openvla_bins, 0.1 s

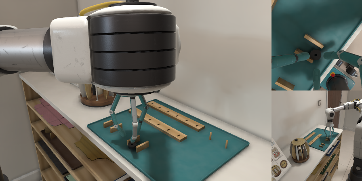R -15 140 753, 1 92 39, -74 27 -62, 33, tips 0 -23 199, 20 11 199, -20 11 199. Base. Camera 478, -1 -92 -39

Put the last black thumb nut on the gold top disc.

128 134 131 128 128 128 54 128 126 128 131 130 128 126 130 128 128 128 128
